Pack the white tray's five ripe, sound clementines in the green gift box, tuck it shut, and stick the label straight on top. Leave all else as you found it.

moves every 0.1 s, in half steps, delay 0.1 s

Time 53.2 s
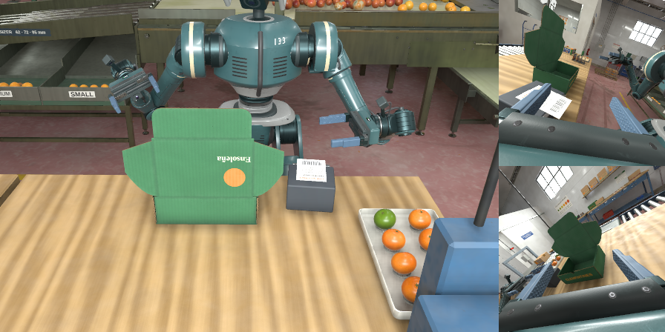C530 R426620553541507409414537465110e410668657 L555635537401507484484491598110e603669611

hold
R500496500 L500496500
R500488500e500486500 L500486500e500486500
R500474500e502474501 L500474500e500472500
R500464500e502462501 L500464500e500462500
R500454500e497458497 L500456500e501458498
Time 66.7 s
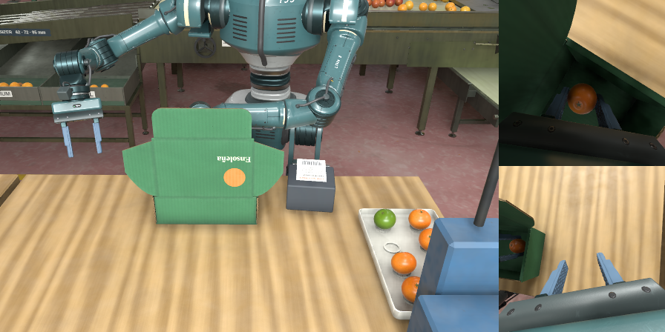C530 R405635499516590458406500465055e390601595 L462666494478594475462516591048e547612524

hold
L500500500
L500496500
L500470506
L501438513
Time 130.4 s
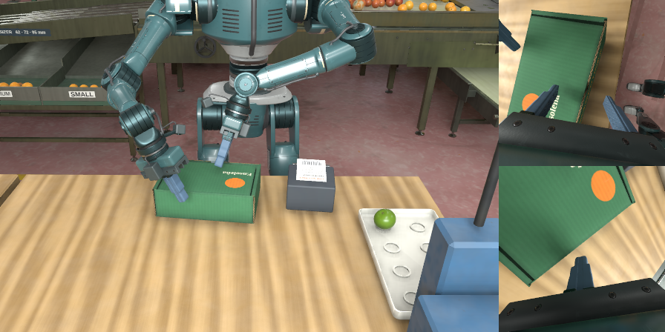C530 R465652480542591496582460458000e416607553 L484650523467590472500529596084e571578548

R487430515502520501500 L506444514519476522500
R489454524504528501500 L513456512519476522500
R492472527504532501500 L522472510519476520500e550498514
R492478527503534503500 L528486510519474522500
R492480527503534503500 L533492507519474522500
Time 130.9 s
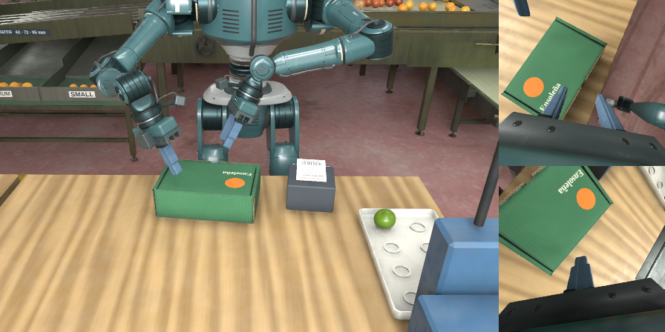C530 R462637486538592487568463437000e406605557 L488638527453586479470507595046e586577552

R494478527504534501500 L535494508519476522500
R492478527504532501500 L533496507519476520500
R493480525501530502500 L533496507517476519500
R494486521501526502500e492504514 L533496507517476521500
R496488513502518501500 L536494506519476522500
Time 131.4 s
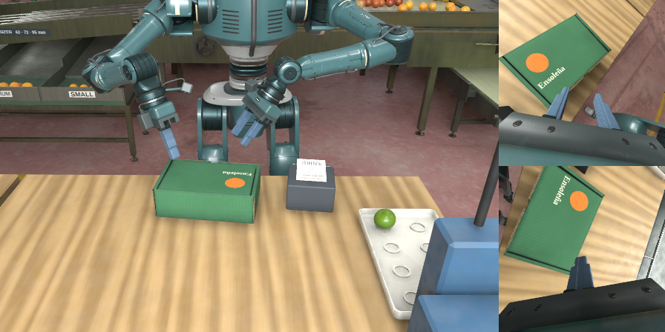C530 R460631493531593479547465419000e401605561 L498636529441579481450482585046e601582561

R498494506502508501500 L536494506519476520500
R499500502 L536496506519476520500
L534494505519476522500
L534494505517476521500
L536494506517476521500
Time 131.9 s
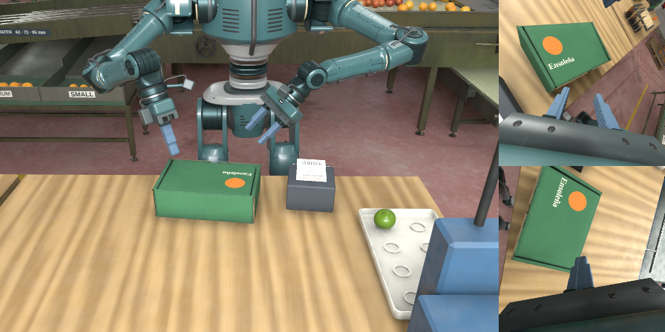C530 R460630494530593478544466417000e400605562 L508635530431569480438457566046e613586572

L536494506519474522500
L536494504519474522500
L536494504519476520500
L536494504519476520500
L534492504519476522500
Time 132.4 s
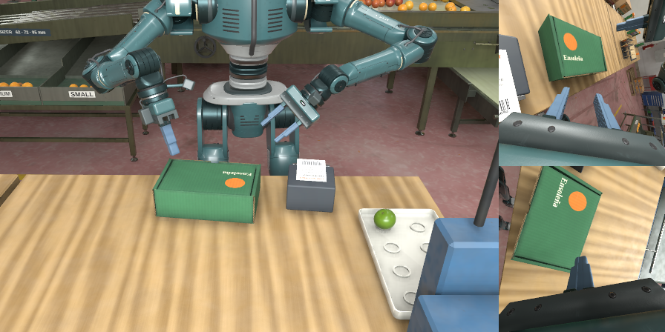C530 R460630494530593478544466417000e400605562 L518633531423558474436435541046e623587585

L536494504519476522500
L538494505519476522500
L536494504517476521500
L536494504517476519500
L536494504519476520500
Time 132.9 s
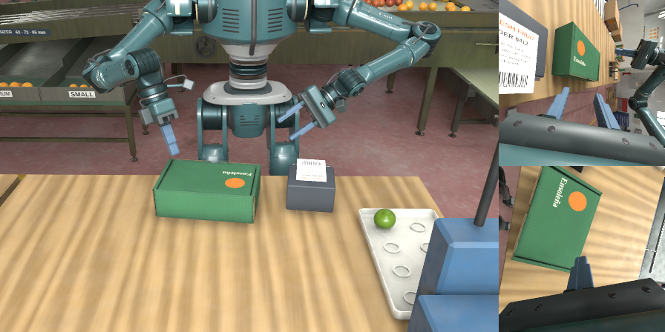C530 R460630494530593478544466417000e400605562 L529631533420548464445418514046e629587598

L537494502519476522500
L539494503519474522500
L539494503519474522500
L537494502517476521500
L537494502517476521500
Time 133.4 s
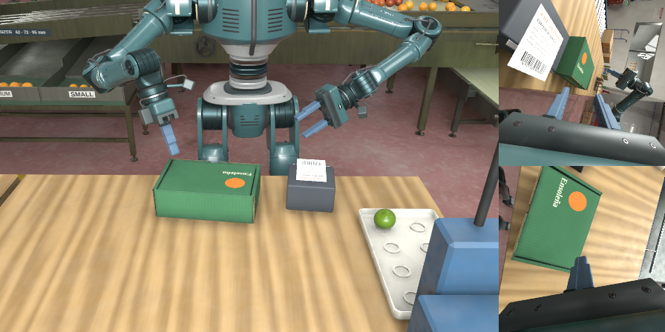C530 R460630494530593478544466417000e400605562 L540630533421538453463408487046e633586610

L539494503519476522500
L541496503519476520500
L541496503519476520500
L537494502517476521500
L530496502513480518500
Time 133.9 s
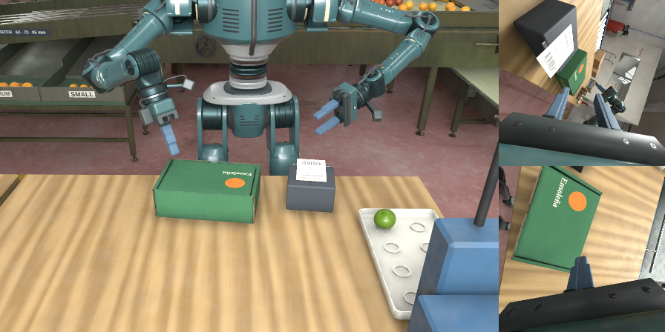C530 R460630494530593478544466417000e400605562 L551628534426532441487407465046e635584622

L522498502511486513500
L513498499507492506500
hold
hold
hold
L489528501
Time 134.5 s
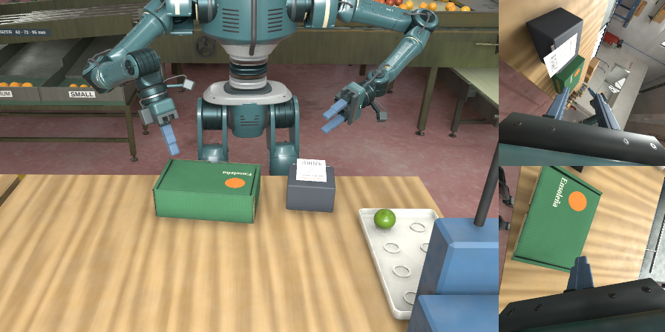C530 R460630494530593478544466417000e400605562 L554628534428531438495409459046e635584624

L481558503
L475578501
L473584499500498500500
L476570491
L481546478
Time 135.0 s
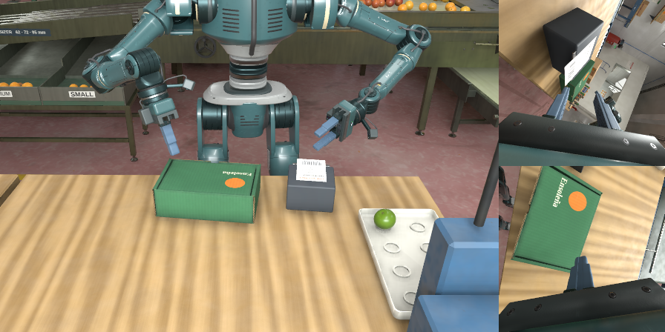C530 R460630494530593478544466417000e400605562 L549643534428531438496409460046e630598623

L488524468
L495508467
L498500479
hold
hold
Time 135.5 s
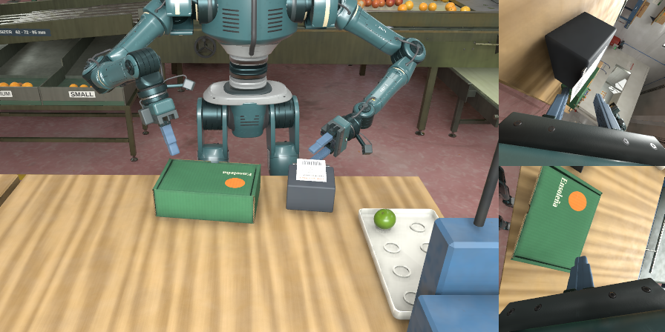C530 R460630494530593478544466417000e400605562 L546650527428531437496409460046e627604617

L502500501498500499460
L502500501500500500460
L500500500500500500460
L500500500500500500467
L500500500
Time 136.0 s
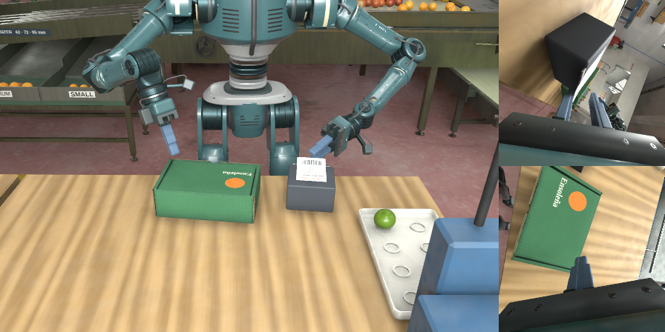C530 R460630494530593478544466417000e400605562 L546650527429531437496409460024e627604617

hold
hold
hold
L501498498
L499480496
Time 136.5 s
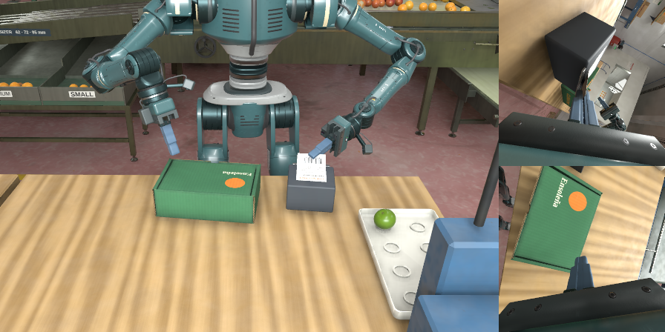C530 R460630494530593478544466417000e400605562 L546650527428531437496409460000e627604617

L500458492
L498440491
L500430494
L501434496
L501444496
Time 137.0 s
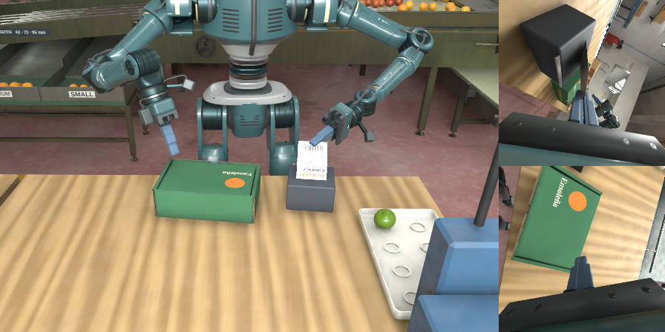C530 R460630494530593478544466417000e400605562 L546636526429531437496409460000e632591613

L499468498
hold
hold
hold
L471496494502500499500
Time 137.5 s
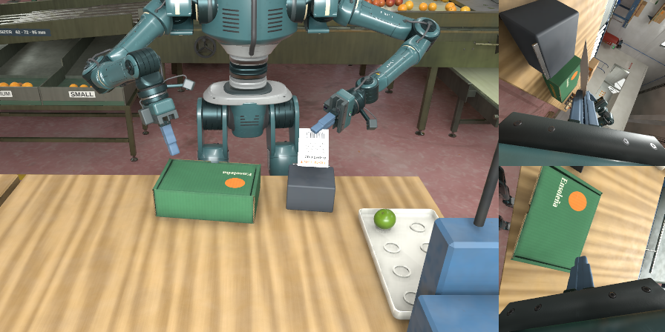C530 R460630494530593478544466417000e400605562 L546630525429531437496409460000e633588612

L440492485504500499500
L419490479506500500500
L407492478509500498500
L401490476509500496500
L399492475509500496500
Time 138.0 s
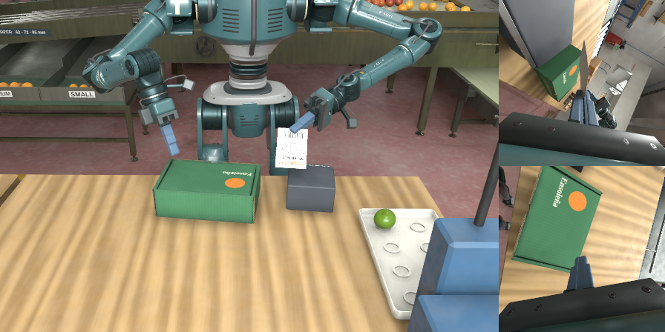C530 R460630494530593478544466417000e400605562 L526628521429535439496411455000e625582585

L397496475509500498500
L394502476509500498500
L396508477509500498500
L397510475508500500500
L397512475508500500500
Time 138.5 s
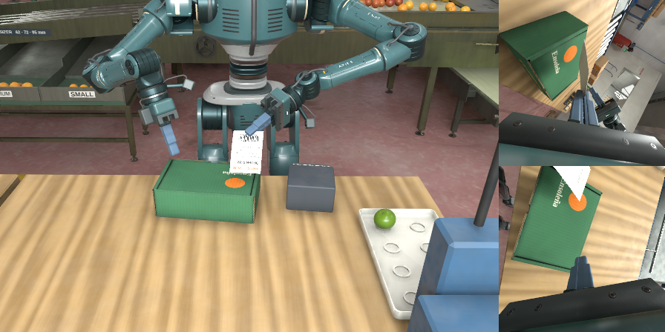C530 R460630494530593478544466417000e400605562 L500628515429540442494415448000e607582565

L399516475509500498500
L414512480507500498500
L437508486504500499500
L467504493
L490502497
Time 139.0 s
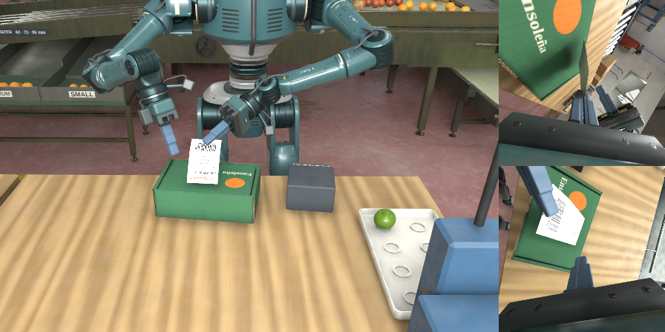C530 R460630494530593478544466417000e400605562 L475631509430545445493419442000e584583552

hold
hold
hold
hold
L499522504500502500500
R504504501 L499544510
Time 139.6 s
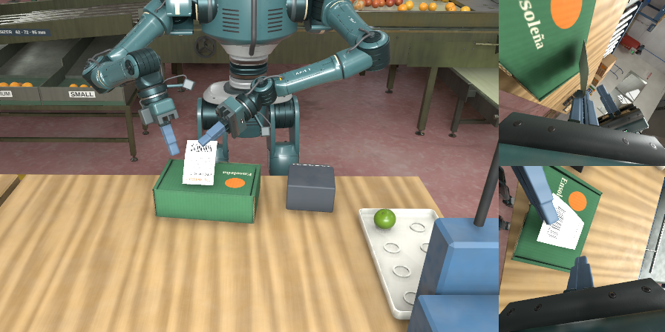C530 R460630494530593478544466417000e400605562 L474632509429545445494419442000e582585552

R522526504 L499548516502502501500
R541550508501502498500 L500540521
R553566511 L503536519
R551570512500502500500 L502530515
R533560507 L500518508
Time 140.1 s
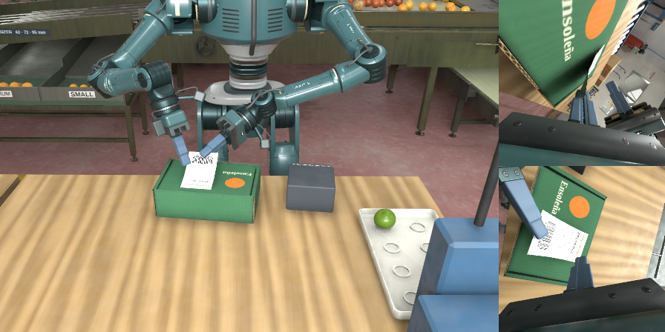C530 R469642496531593478543466417000e406612563 L474644513429545446493419441000e583595556

R514548502 L499506502
R504538501
R500528500 L500500500
R500516500
hold
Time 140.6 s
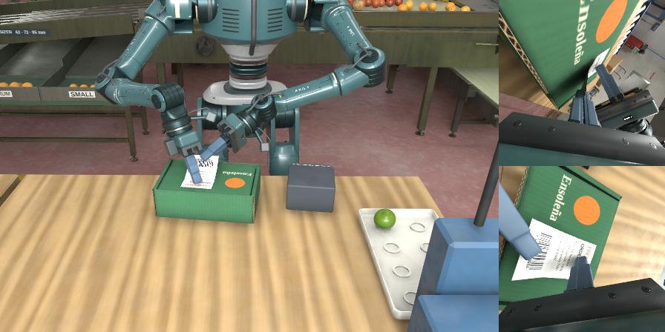C530 R472651496531592477543465417000e407614564 L474645514429545446493419442000e583596556

hold
L500500500500500500516
hold
hold
hold
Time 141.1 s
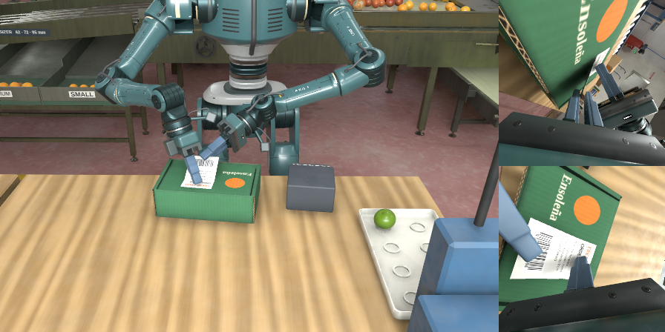C530 R472651496531592477543465417000e407614564 L474645514429545446493419442016e583596556

L506500510
L517498530
L533490538500500500539e538494513
L550478529e552480515
R500502500 L565466512e565466519
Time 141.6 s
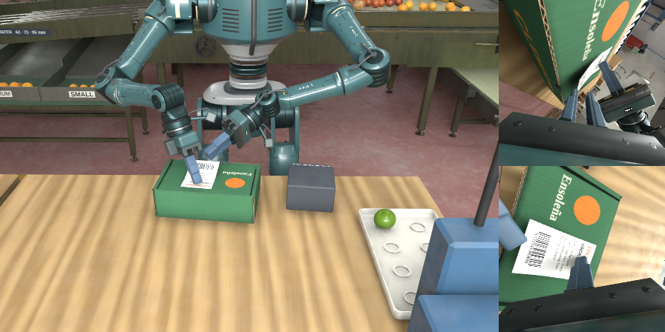C530 R472651496531592477543465417000e407614564 L479643520429545446493419442021e591595559

R500482500 L577460499e574450523
R503474519 L584454490
R506484552e481508524 L586452491
R505510557 L574456494
R503530532 L555468495
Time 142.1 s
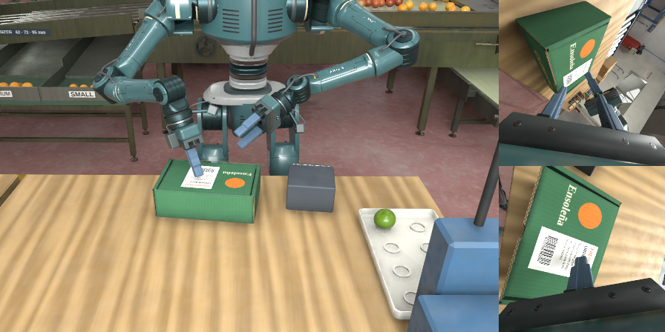C530 R473649503531593478543466416000e404616567 L501631520429545446493419442055e610580567

R500530508 L533482495502500501500
R499518502
R499502502 L502500499
R499482502
R501476519
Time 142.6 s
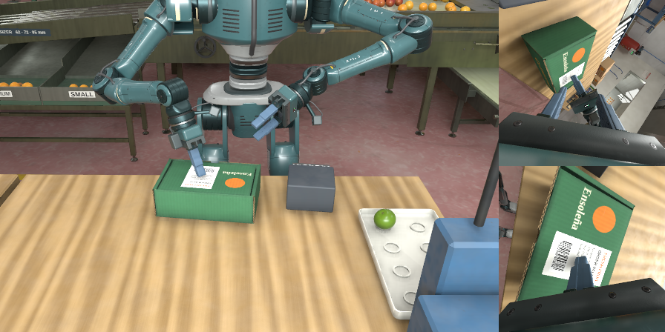C530 R473651506531593478543466416000e403616568 L507628519429545446493419441055e613577570

R504484551
R506510558
R501530532
R502530509
R500516500
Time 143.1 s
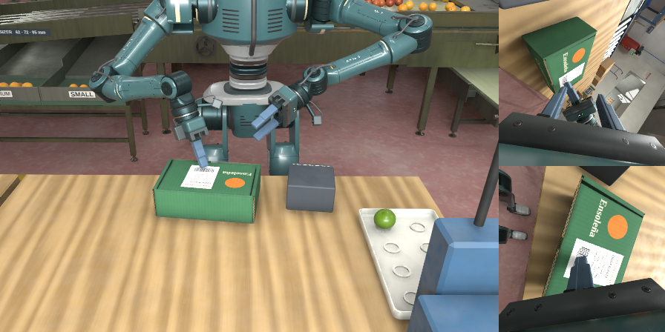C530 R474652515531593478543466416000e400617573 L507628519429545446493419441055e613577570

R498494499
R496462501
R477436502500500500540e485480496
R443430509500500500540
R420440513500500500540
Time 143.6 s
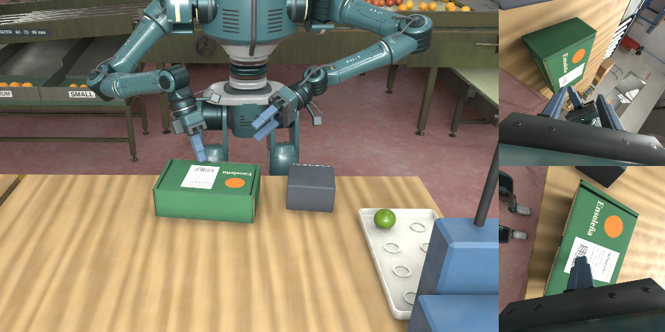C530 R470643516531593478543466416007e395612573 L507628519429545446493419441055e613577570

R406448515500500500540
R404456516500500500540
R402458516500500500540
R413462513500500500540
R435470511500500500540
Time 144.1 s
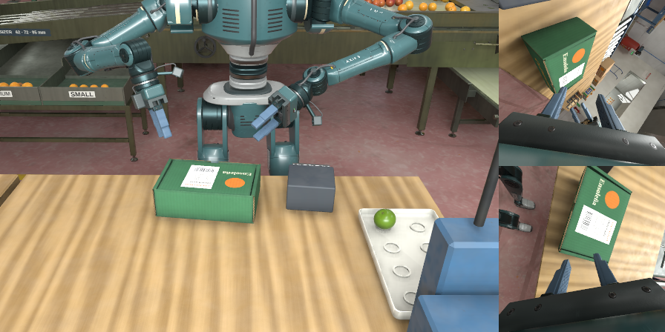C530 R445629520530593477543466416052e377594587 L507628519429545446493419441055e613577570

R459482507
hold
R496500499
hold
hold
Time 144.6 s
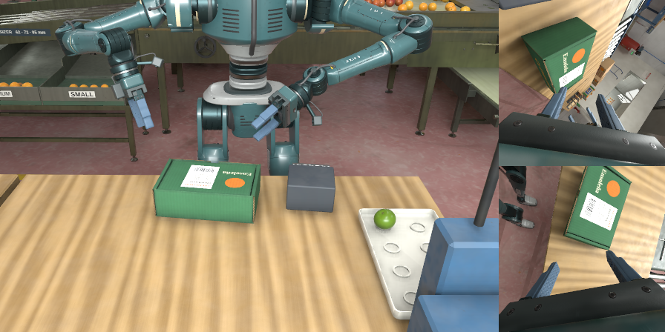C530 R437626522530593478543466416088e374589591 L507628519429545446493419441055e613577570

hold
hold
hold
hold
hold
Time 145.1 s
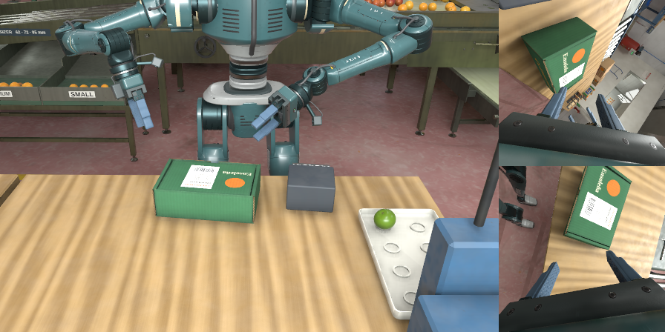C530 R437626522530593478543466416088e374589591 L507628519429545446493419441055e613577570

hold
hold
hold
hold
hold
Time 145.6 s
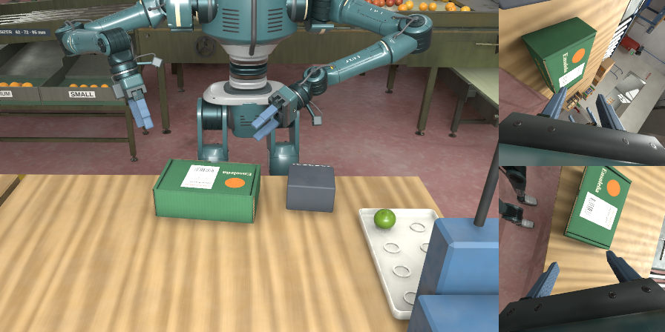C530 R437626522530593478543466416088e374589591 L507628519429545446493419441055e613577570

done
